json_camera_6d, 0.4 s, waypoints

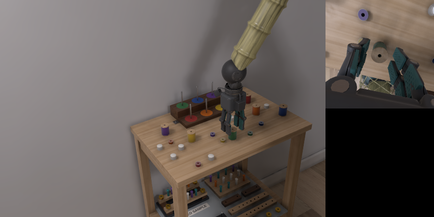R 270 68 1267, 9 86 50, 88 -30 37, 49. Base. Camera 776, -8 -86 -50
{"arm": {"position": [0.270, 0.068, 1.267], "rotation": [-0.467, -0.411, 0.783, 0.880, -0.302, 0.367], "gripper": 0.049}, "base": [0.000, 0.000, 0.000]}

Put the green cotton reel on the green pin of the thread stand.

{"arm": {"position": [0.271, 0.079, 1.274], "rotation": [-0.467, -0.412, 0.782, 0.880, -0.302, 0.366], "gripper": 0.049}, "base": [0.000, 0.000, 0.000]}
